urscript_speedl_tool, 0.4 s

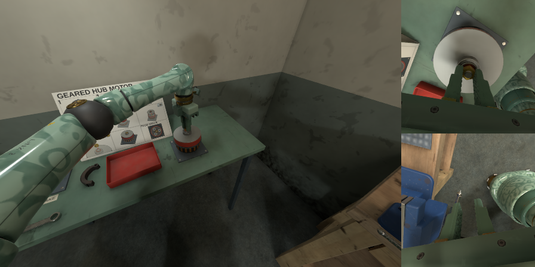R 496 329 -54, 1 100 -1, -56 0 -83, 21. L -62 355 471, 0 100 0, 68 0 -73, 18. Base. Camera 484, 0 64 77, 100 0 0

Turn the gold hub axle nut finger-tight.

speedl(in_tool([0.000, 0.000, 0.000, 0.00, 0.00, 0.00]), a=5) # right
rq_move(205) # right
speedl(in_tool([0.000, 0.001, 0.001, 0.00, 0.00, 1.96]), a=5) # left
rq_move(255) # left
set_base([0.000, 0.000, 0.000])
